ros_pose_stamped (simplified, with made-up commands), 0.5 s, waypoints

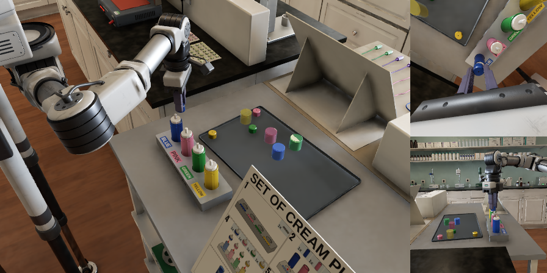R 554 -126 1025, 0 0 -100, -64 -77 0, 23. Base. Camera 226 -892 1654, 34 66 -67, 87 -49 -3
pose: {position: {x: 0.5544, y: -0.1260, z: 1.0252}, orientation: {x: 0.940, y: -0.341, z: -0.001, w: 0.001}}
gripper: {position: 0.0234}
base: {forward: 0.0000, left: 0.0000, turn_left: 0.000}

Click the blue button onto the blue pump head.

pose: {position: {x: 0.5412, y: -0.1142, z: 1.0200}, orientation: {x: 0.940, y: -0.341, z: -0.004, w: -0.001}}
gripper: {position: 0.0135}
